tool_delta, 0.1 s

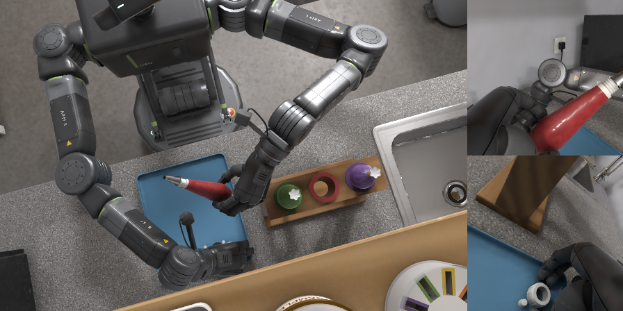R -17 982 -76, 0 100 0, 100 0 9, 39, tips 15 20 124, 24 74 126, 6 74 126, -10 40 66, -22 39 59. L -36 802 57, -64 76 -14, 7 24 97, 30, tips 14 -26 124, 21 -73 125, 4 -70 125, -12 -60 124, -27 -60 109. Base. Camera 1913, -1 99 17, 100 1 0

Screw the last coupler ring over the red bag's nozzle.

R501500499500500500501t500500500m500500500r500500500l500500499 L500500500500500500485t504462484i499519495m501513495r500505498l500500500 B500500500
